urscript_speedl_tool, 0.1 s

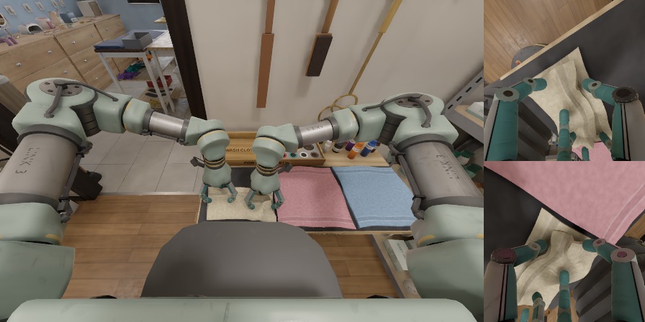R 71 510 263, 0 99 -14, 0 -14 -99, 64, tips 0 -39 147, 35 20 146, -35 20 147. L -77 507 285, 0 99 -14, -1 14 99, 63, tips 0 40 147, 34 -20 147, -34 -20 146. Base. Head 0 49. Camera 542, 0 75 66, 100 0 0

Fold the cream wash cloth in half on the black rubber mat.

speedl(in_tool([0.005, -0.006, -0.004, 0.00, 0.00, 0.00]), a=5) # right
rq_move(144) # right
set_thumb([0.000, 0.000, 0.000]) # right
set_index([0.000, 0.000, 0.000]) # right
set_middle([0.007, -0.010, -0.001]) # right
speedl(in_tool([0.000, 0.007, 0.002, 0.00, 0.00, 0.00]), a=5) # left
rq_move(143) # left
set_thumb([0.000, 0.000, 0.000]) # left
set_index([0.000, 0.000, 0.000]) # left
set_middle([0.008, 0.010, 0.000]) # left
set_base([0.000, 0.000, 0.00])
set_head([0.00, 0.00])
